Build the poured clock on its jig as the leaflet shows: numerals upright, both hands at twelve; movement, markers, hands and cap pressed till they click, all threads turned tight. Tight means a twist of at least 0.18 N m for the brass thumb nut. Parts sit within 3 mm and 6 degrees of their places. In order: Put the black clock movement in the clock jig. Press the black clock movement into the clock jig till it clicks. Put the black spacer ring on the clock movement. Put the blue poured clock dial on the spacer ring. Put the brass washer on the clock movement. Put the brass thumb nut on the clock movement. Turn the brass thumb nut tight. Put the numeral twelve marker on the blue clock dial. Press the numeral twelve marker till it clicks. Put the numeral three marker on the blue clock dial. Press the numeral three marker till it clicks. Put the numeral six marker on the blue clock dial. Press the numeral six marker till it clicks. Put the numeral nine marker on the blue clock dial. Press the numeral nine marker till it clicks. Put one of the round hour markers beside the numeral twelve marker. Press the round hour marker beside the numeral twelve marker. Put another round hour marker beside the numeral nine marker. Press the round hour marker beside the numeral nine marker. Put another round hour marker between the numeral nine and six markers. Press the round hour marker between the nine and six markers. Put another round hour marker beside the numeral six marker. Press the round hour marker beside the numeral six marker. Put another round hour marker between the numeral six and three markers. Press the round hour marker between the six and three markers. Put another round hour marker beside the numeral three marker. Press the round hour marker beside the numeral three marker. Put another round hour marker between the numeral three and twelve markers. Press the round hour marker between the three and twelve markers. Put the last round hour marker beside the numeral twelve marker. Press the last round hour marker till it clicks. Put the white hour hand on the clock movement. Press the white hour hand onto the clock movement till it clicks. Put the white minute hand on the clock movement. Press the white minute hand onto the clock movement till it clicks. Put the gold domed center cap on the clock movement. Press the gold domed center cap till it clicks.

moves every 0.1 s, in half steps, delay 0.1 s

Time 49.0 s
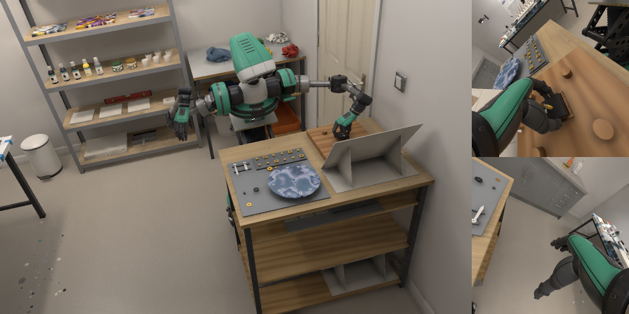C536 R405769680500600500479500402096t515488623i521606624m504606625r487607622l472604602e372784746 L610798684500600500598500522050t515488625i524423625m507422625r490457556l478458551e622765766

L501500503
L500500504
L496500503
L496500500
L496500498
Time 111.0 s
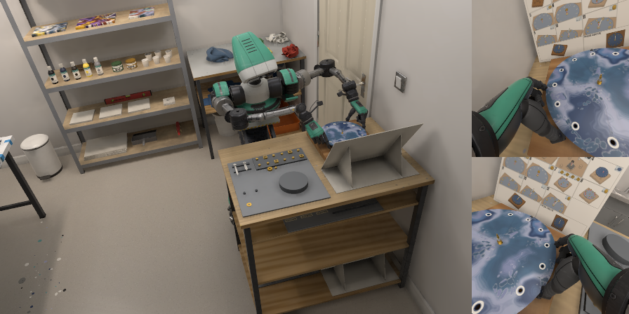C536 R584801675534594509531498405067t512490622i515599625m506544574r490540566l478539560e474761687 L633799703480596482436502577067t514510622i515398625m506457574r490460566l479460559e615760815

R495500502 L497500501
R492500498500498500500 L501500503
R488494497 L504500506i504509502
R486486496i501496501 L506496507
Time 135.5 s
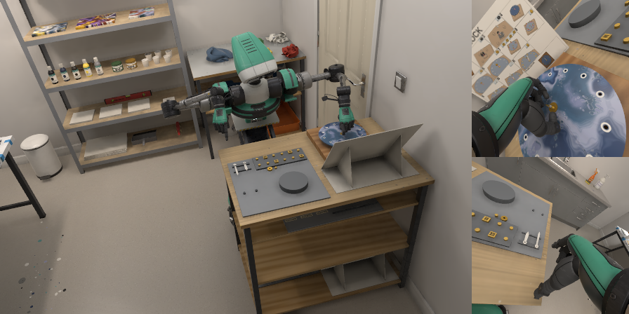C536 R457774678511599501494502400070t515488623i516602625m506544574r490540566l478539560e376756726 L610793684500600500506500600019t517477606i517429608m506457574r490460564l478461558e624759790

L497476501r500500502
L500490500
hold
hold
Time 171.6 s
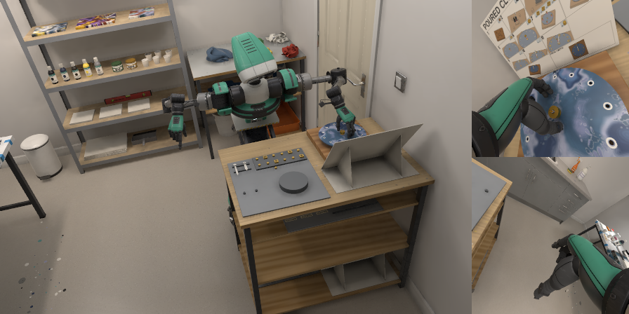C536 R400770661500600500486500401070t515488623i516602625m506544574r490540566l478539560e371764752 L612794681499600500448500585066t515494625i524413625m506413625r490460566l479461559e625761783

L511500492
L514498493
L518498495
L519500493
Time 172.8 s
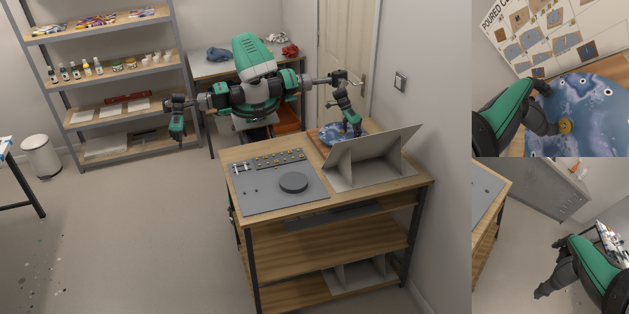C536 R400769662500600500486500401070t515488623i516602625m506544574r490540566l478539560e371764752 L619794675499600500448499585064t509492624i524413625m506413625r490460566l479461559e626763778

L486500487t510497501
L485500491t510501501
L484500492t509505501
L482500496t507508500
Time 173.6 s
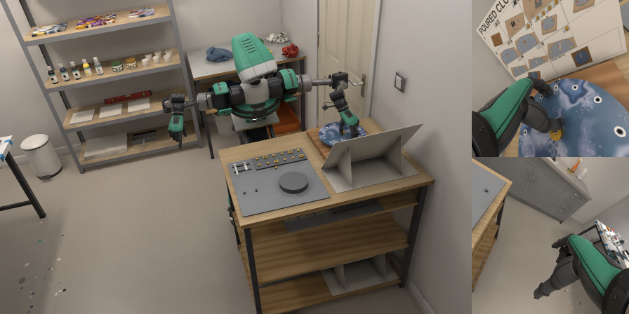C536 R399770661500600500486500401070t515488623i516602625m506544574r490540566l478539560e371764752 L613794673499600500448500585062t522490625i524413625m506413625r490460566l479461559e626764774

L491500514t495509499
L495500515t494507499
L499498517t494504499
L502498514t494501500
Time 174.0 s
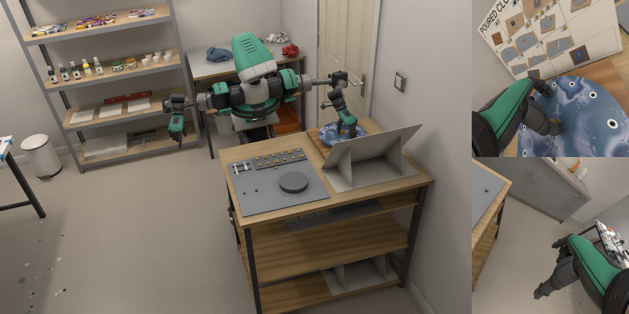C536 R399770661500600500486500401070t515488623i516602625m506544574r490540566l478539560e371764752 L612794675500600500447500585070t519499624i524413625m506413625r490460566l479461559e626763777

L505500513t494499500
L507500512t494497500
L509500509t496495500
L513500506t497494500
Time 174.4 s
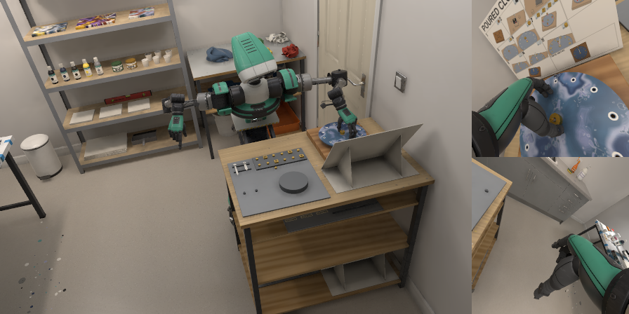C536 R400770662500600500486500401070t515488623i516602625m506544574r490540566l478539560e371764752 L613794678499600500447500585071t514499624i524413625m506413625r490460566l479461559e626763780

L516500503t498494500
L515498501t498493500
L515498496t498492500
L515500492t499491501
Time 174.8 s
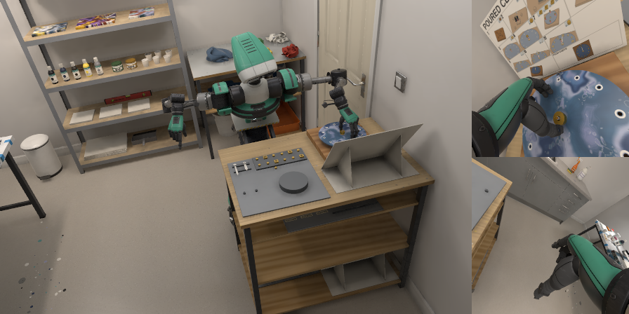C536 R399769662500600500486500401070t515488623i516602625m506544574r490540566l478539560e371764752 L616794679499600500448500585071t513499624i524413625m506413625r490460566l479461559e626762781

L512500488t500490501
L509500486t503490501
L505498485t504490501
L501498483t506491500
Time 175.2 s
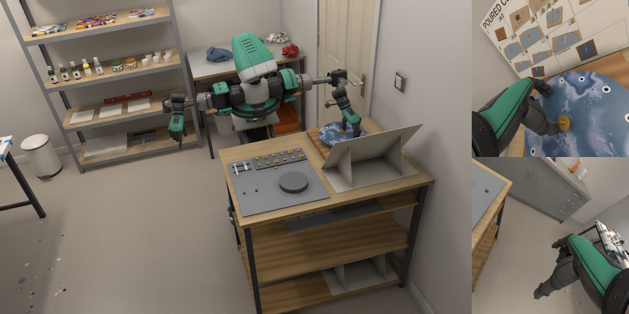C536 R400769662500600500486500401070t515488623i516602625m506544574r490540566l478539560e371764752 L619794677499600500448499585065t509494624i524413625m506413625r490460566l479461559e626763779

L495498482t507493500
L492500483t508496500
L489500486t509499501
L485500489t509503501
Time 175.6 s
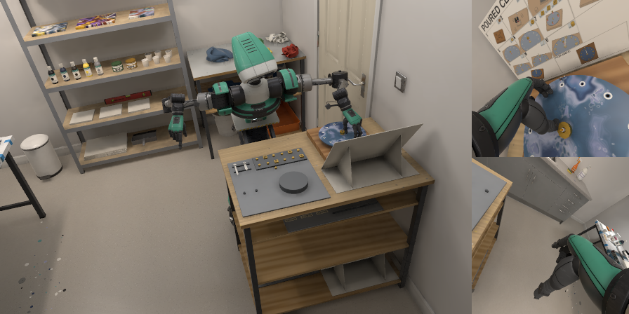C536 R400769661500600500486500401070t515488623i516602625m506544574r490540566l478539560e371764752 L618794674499600500448500585057t512486624i524413625m506413625r490460566l479461559e626763777

L482500491t508506501e502496492
L482500496t506508500
L482500500t504510500
L483502503t501511500
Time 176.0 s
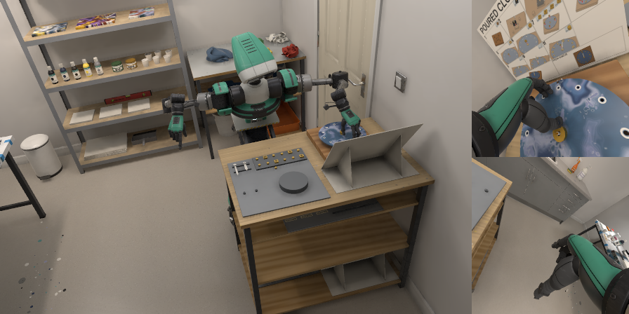C536 R400770661500600500486500401070t515488623i516602625m506544574r490540566l478539560e371764752 L616794672500600500448500585057t519486625i524413625m506413625r490460566l479461559e626763775

L483500508t499512500
L488500512t497512499
L491500514t496510499
L495500515t494508499
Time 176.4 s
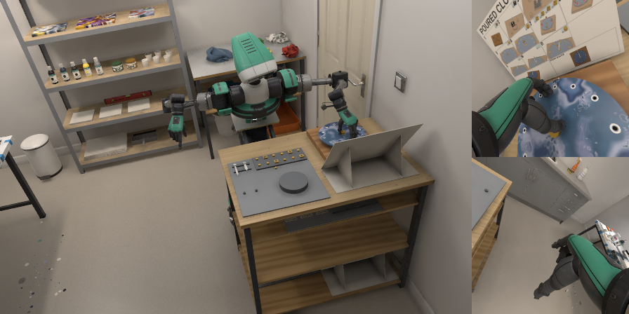C536 R399770661500600500486500401070t515488623i516602625m506544574r490540566l478539560e371764752 L613794674500600500447500585067t521495624i524413625m506413625r490460566l479461559e626763775

L498500514t494505499
L502500514t493502499
L505498513t494499500
L507498512t496497500
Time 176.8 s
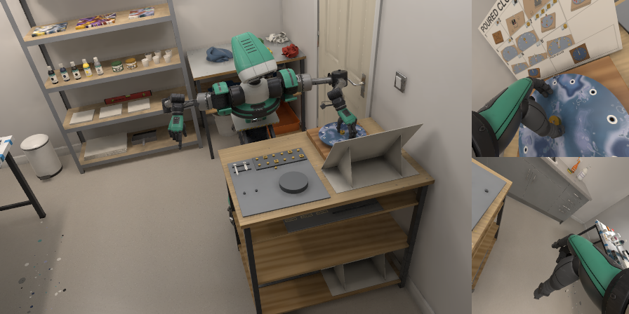C536 R400770661500600500486500401070t515488623i516602625m506544574r490540566l478539560e371764752 L613794677499600500447500585072t516501623i524413625m506413625r490460566l479461559e626763778

L509500509t496495500
L513500506t497494500
L514500502t498494501
L515500501t499494501
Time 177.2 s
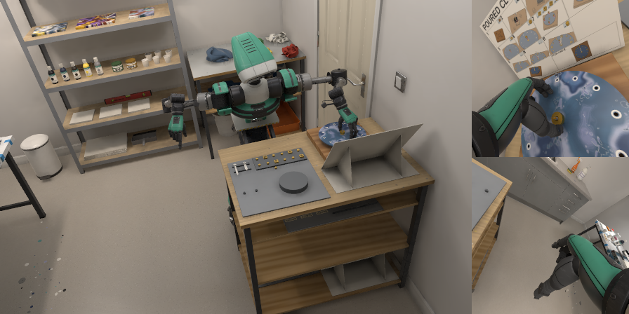C536 R399770662500600500486500401070t515488623i516602625m506544574r490540566l478539560e371764752 L615794679499600500448500585071t513499624i524413625m506413625r490460566l479461559e626762781

L515500496t499492501
L514500493t500491500
L511500490t501490500
L509500486t503489500
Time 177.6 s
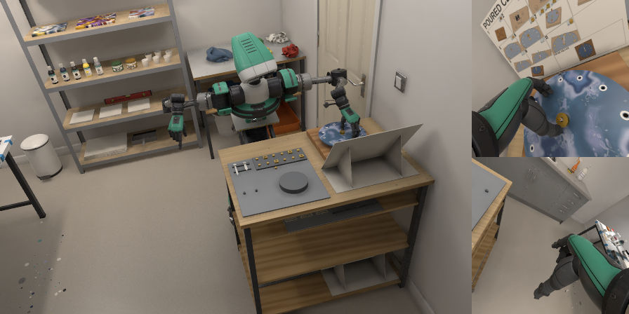C536 R400769662500600500486500401070t515488623i516602625m506544574r490540566l478539560e371764752 L617794678499600500447499585070t511498624i524413625m506413625r490460566l479461559e626762781

L506498483t504490501
L500498482t506491501
L495498482t507493501
L492500483t508496500
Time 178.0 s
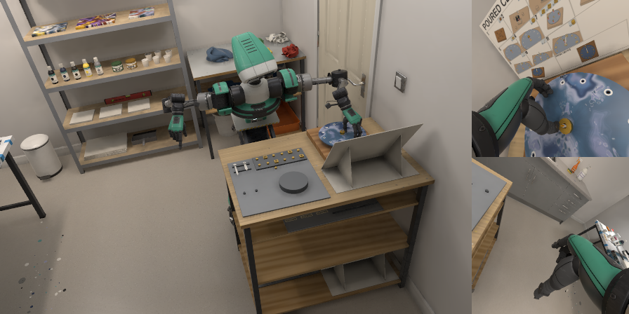C536 R400769662500600500486500401070t515488623i516602625m506544574r490540566l478539560e371764752 L619794675500600500448500585061t510490624i524413625m506413625r490460566l479461559e626762779

L487500485t508499500
L487500490t508503500
Lt507506501
Lt506508501
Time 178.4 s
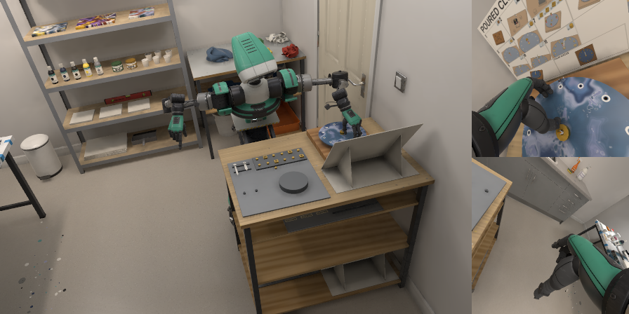C536 R400770661500600500486500401070t515488623i516602625m506544574r490540566l478539560e371764752 L617794673499600500448500585056t516485624i524413625m506413625r490460566l479461559e626763776

Lt504510500
Lt503511500
Lt501512500
Lt500513500
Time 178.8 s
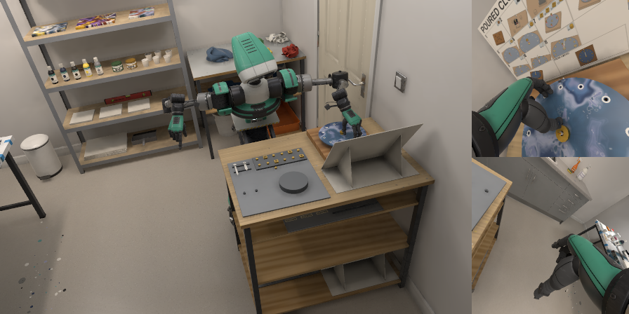C536 R400770661500600500486500401070t515488623i516602625m506544574r490540566l478539560e371764752 L617794673500600500448500585058t518486625i524413625m506413625r490460566l479461559e626763775

Lt500514499
L492500503t499515499
L487500500t499516498
L482500500t499518498
L480500504t499519498
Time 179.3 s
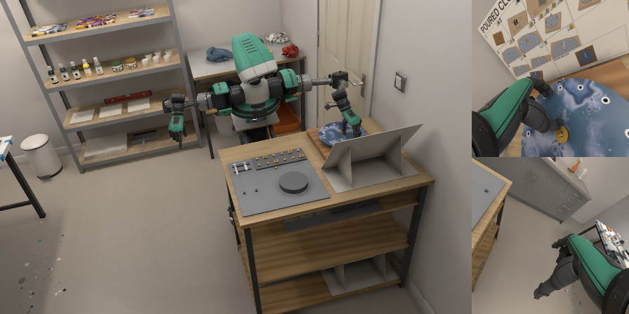C536 R400770661500600500486500401070t515488623i516602625m506544574r490540566l478539560e371764752 L617794672500600500447500585059t517487625i524413625m506413625r490460566l479461559e626763775

L481502509t498519498
L481502513t497521498
L486500516
L493500514t494509498
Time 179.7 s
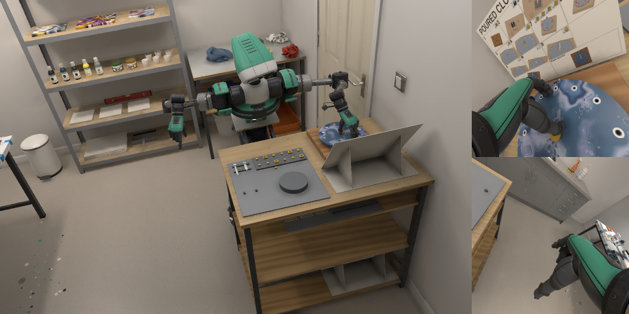C536 R399770661500600500486500401070t515488623i516602625m506544574r490540566l478539560e371764752 L613794672499600500447500585070t520499624i524413625m506413625r490460566l479461559e626763774

L498500514t495500499
L499500513t499489502
L499500513t501488502
L503500512t501488502
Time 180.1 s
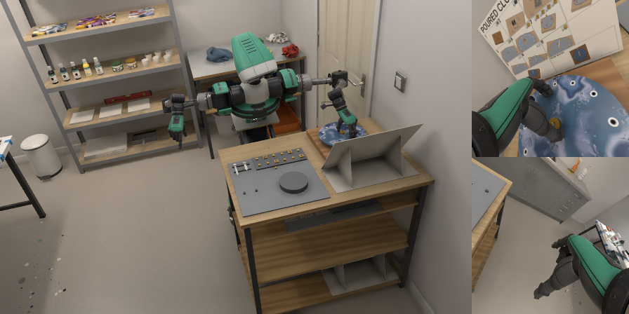C536 R400770661500600500486500401070t515488623i516602625m506544574r490540566l478539560e371764752 L613794676499600500447500585076t514505623i524413625m506413625r490460566l479461559e626763777

L507500512t500490501
L514500509t499491500
L515500505t497491500
L518500504t495491500
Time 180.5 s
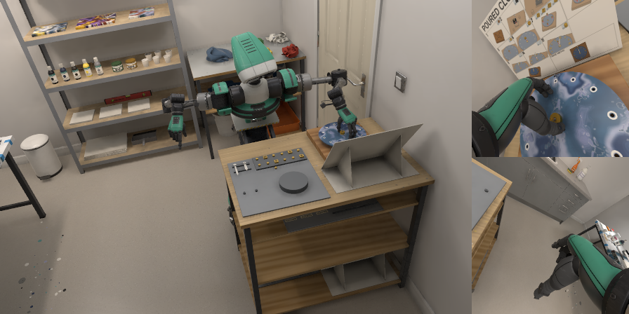C536 R399770662500600500486500401070t515488623i516602625m506544574r490540566l478539560e371764752 L613794678499600500448500585069t519497624i524413625m506413625r490460566l479461559e626762780

L518500500t494490500
L520500496t494488500
L518500491
L515500487t499487500
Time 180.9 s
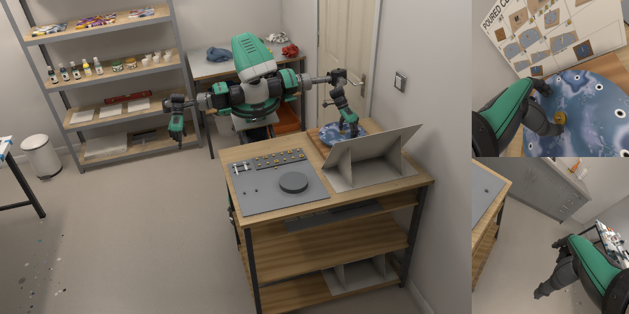C536 R399769662500600500486500401070t515488623i516602625m506544574r490540566l478539560e371764752 L616794679499600500448499585070t513498624i524413625m506413625r490460566l479461559e626762781

L509500485t502488500
L503498484t505491501
L499498484t506495501
L497498483t506499501
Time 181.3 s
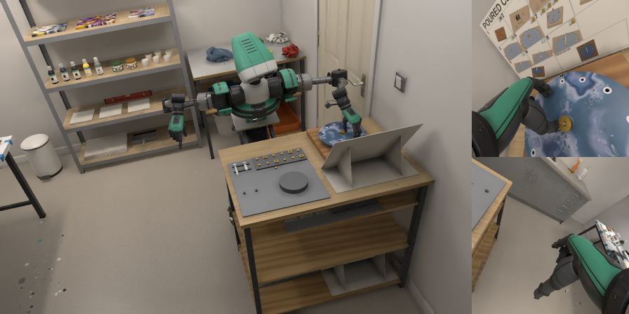C536 R400769661500600500486500401070t515488623i516602625m506544574r490540566l478539560e371764752 L619794676499600500448499585059t510487624i524413625m506413625r490460566l479461559e626762779

L494500484t507502501
L489500486t508503500
L485500489t509505500
L484500492t509507500
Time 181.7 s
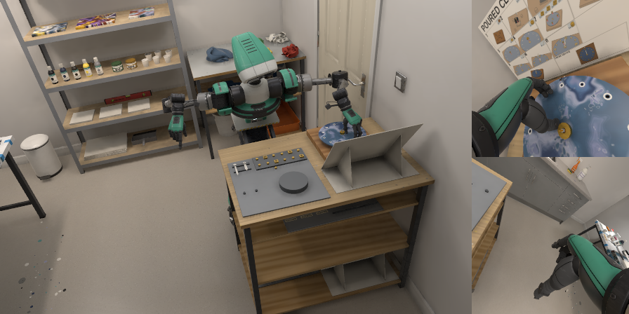C536 R400769661500600500486500401070t515488623i516602625m506544574r490540566l478539560e371764752 L618794674499600500448500585056t511485624i524413625m506413625r490460566l479461559e626763776

L482500496t507510500
L482500500t505511500
L483500503t502512500
L485500508t500513500
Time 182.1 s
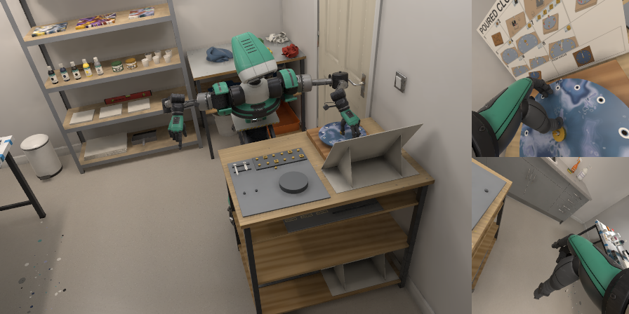C536 R400770661500600500486500401070t515488623i516602625m506544574r490540566l478539560e371764752 L615794672499600500448500585059t521487624i524413625m506413625r490460566l479461559e626764774

L488500512t497512500
L491500514t495509499
L495500515t494507499
L498500514t494502499
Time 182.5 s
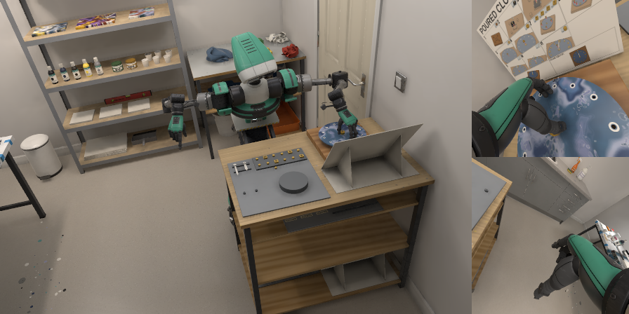C536 R399770661500600500486500401070t515488623i516602625m506544574r490540566l478539560e371764752 L612794674500600500448500585070t520498625i524413625m506413625r490460566l479461559e626763775

L500500513t495500500
L506498511t495498500
L508498511t496496500
L511500510t498495500
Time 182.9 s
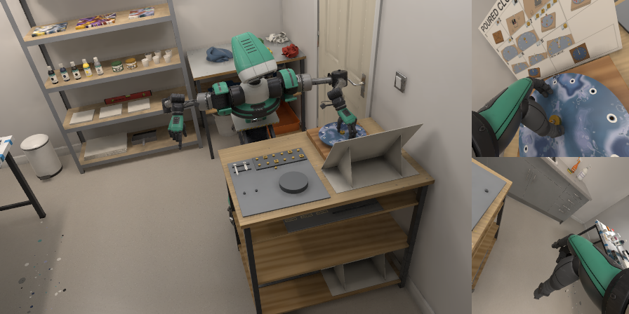C536 R400770661500600500486500401070t515488623i516602625m506544574r490540566l478539560e371764752 L613794677499600500447500585072t515501624i524413625m506413625r490460566l479461559e626763778

L512500508t498494500
L514500504t498493500
L516500499t498492500
L517500497
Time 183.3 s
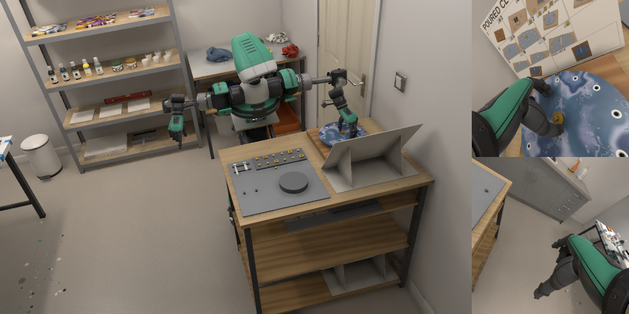C536 R399770662500600500486500401070t515488623i516602625m506544574r490540566l478539560e371764752 L615794679499600500448500585071t515499624i524413625m506413625r490460566l479461559e626762781

L517500492t499491501
L514500489t501490501
L509500486t502490501
L503498484t504490501
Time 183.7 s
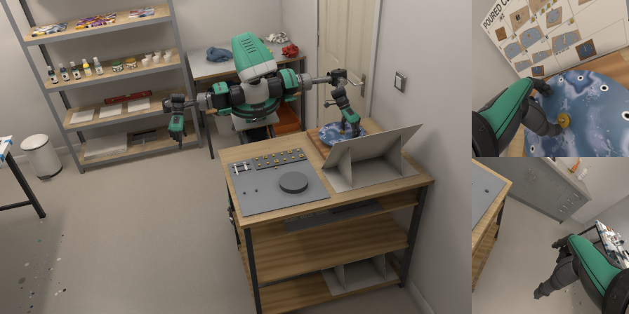C536 R400769662500600500486500401070t515488623i516602625m506544574r490540566l478539560e371764752 L618794678499600500448499585067t510496624i524413625m506413625r490460566l479461559e626762780

L500498482t506492500
L497500483t507494500
L492500483t508497500
L489500486t508500501
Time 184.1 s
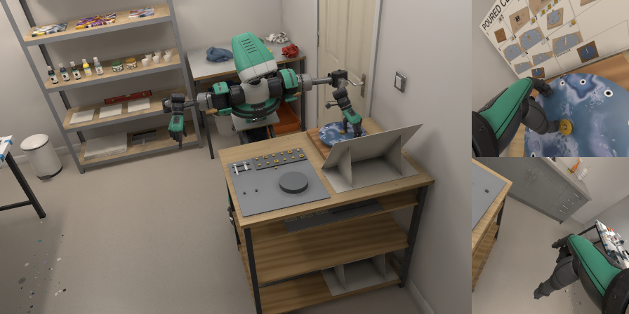C536 R400769662500600500486500401070t515488623i516602625m506544574r490540566l478539560e371764752 L619794675499600500448500585060t511488624i524413625m506413625r490460566l479461559e626763778

L485500489t508503501
L484498492t508506501
L482498496t506508500
L482500500t504510500
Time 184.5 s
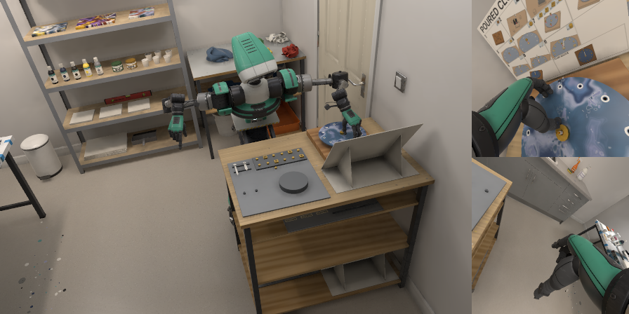C536 R400770661500600500486500401070t515488623i516602625m506544574r490540566l478539560e371764752 L617794673500600500448500585057t516485625i524413625m506413625r490460566l479461559e626764775

L483500503t502511500
L483500508t501512499
L486500511t498513499
L491500514t496512499
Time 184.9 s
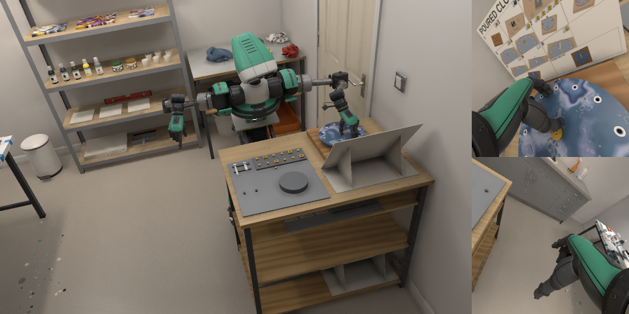C536 R400770661500600500486500401070t515488623i516602625m506544574r490540566l478539560e371764752 L614794673499600500448500585061t521489625i524413625m506413625r490460566l479461559e626764774

L495500515t494509499
L498500514t493506499
L500500513t494501500
L505500513t495499500
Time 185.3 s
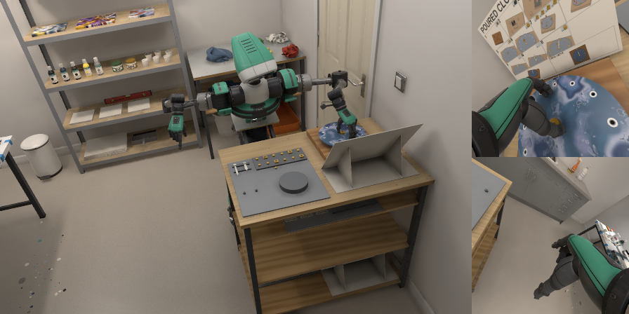C536 R399770661500600500486500401070t515488623i516602625m506544574r490540566l478539560e371764752 L612794676500600500447500585072t518501624i524413625m506413625r490460566l479461559e626763777

L507500514t496497500
L504498515t497495500
L502498519t499494500
L500500520t500495501
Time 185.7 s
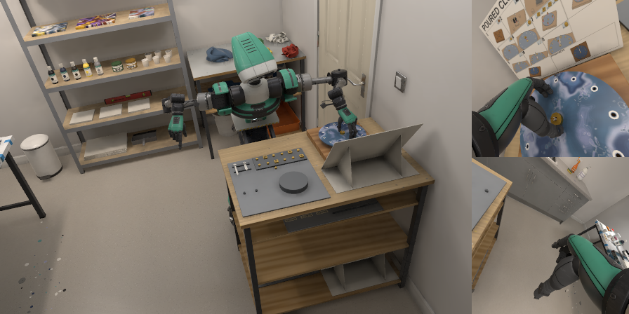C536 R400770661500600500486500401070t515488623i516602625m506544574r490540566l478539560e371764752 L613794678499600500447500585070t513499624i524413625m506413625r490460566l479461559e626762780

L497500516t502494501i500506500m500505500
L488498512t502494500
L485496508t502490500i500509500m500509500
L487496509t501489500i500511500m500511500
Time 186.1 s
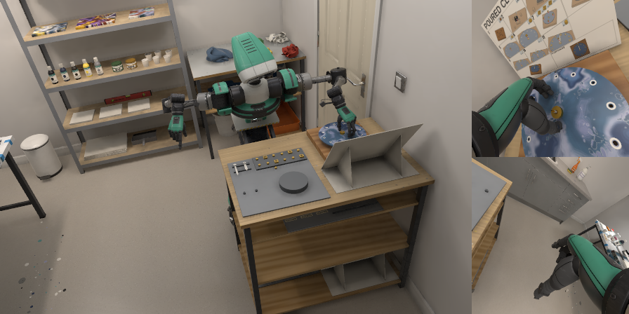C536 R400770661500600500486500401070t515488623i516602625m506544574r490540566l478539560e371764752 L612794682499600500448500585059t514491624i524418625m506417625r490460566l479461559e625761784

L490498511t500490500i500505500m500505500
L496498509t500497500i500505500m500505500
L497500505t500497500i500502500
Lt500499500i500501500m500501500
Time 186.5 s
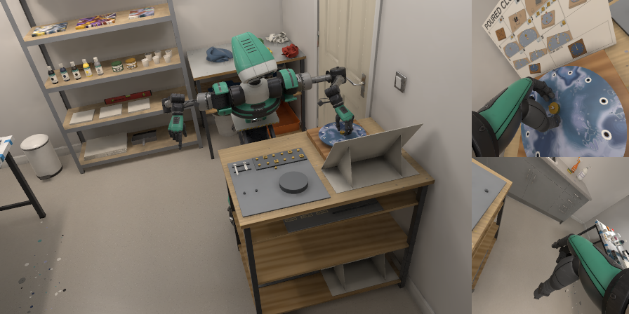C536 R400770661500600500486500401070t515488623i516602625m506544574r490540566l478539560e371764752 L610794684500600500448500585039t515480624i524426625m506426625r490460566l479461559e625761785

Lt500494499i500503500m500503499r500500498l500500499
Lt500499500i500500501m500501500r499500500l500500501
Lt500496500i500502500m500503500r500500499l501500500
Lt500501501i500499500m500499501r500500501l500500501
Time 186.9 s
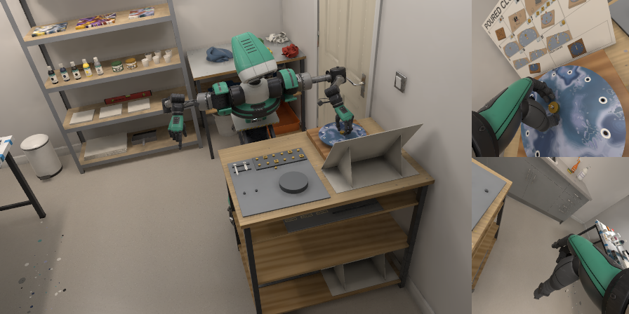C536 R400770661500600500486500401070t515488623i516602625m506544574r490540566l478539560e371764752 L610794684499600500448500585033t515477624i524429626m506429625r490460565l479461559e625761785

Lt500501500m500499500
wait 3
L500502500
hold
L500504500
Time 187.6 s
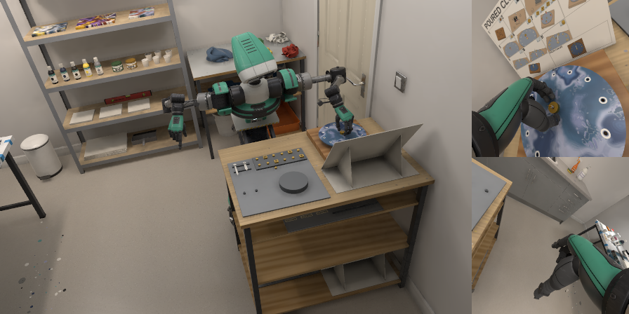C536 R400770661500600500486500401070t515488623i516602625m506544574r490540566l478539560e371764752 L610794684499600500448500585035t515478624i524428626m506428625r490460566l478461560e625761785

L499504502
L499506502
L500500500
hold
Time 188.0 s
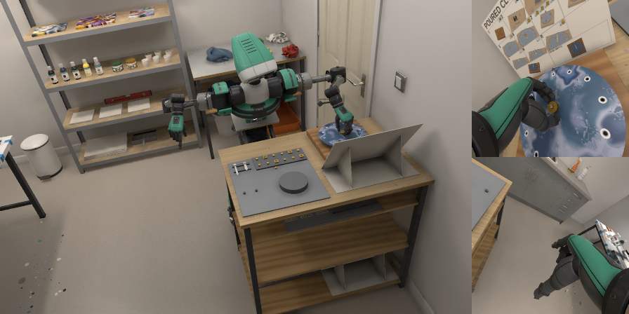C536 R399770662500600500486500401070t515488623i516602625m506544574r490540566l478539560e371764752 L610795684500600500448500585035t515478624i524428625m506428625r490460566l478461560e625761786

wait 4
Li500501500
hold
L500498500t500498500i500503500m500502500
Lt500493500i500508500m500507500
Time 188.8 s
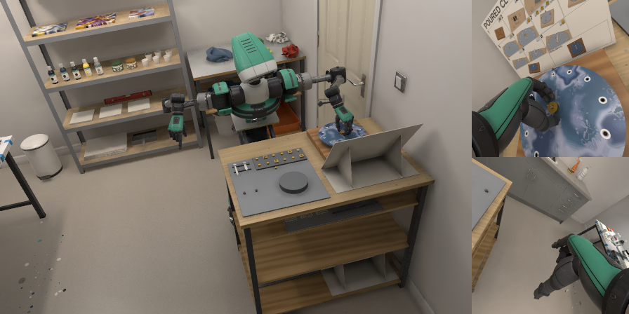C536 R400770661500600500486500401070t515488623i516602625m506544574r490540566l478539560e371764752 L610794684499600500448500585033t515478624i524429626m506429625r490460566l478461560e625761785

Lt500489500i500513500m500512500
Lt500489500i500506500m500511500
Lt500502500i500506500m500505500
Lt501491497i499505498m500504497r500500499l501500499
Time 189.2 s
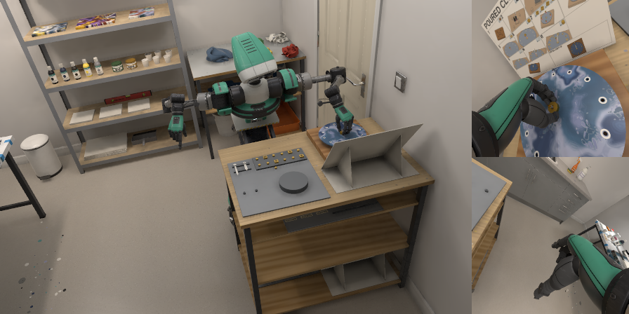C536 R400770661500600500486500401070t515488623i516602625m506544574r490540566l478539560e371764752 L610794684499600500448500585020t515473625i524438626m506437626r490460566l478461560e625761785

Lt502480493i498510496m500508495r500500497l501500497
L499500502t503470489i497513495m499512494
L499498502500502500500t503472489r500500497l501500497
L502498501500518500500i498514495m499513494r500500497
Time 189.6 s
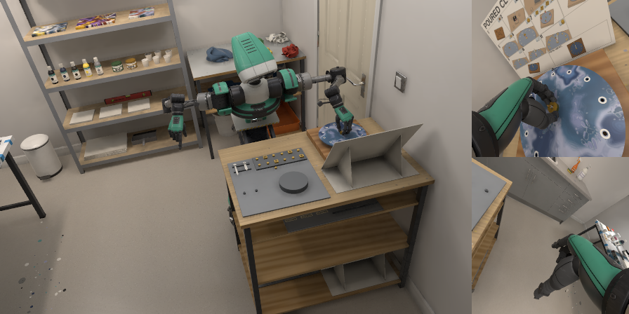C536 R400770661500600500486500401070t515488623i516602625m506544574r490540566l478539560e371764752 L610794684499600500448500586017t515470624i523439626m505437625r490460563l479460557e625761785

L502498501500538500500r500500497l500500498
L502498501498548499500t502473490r500500497l500500498
L500498500498550499500
L500498500500550500500t500473490r500499497l500499498
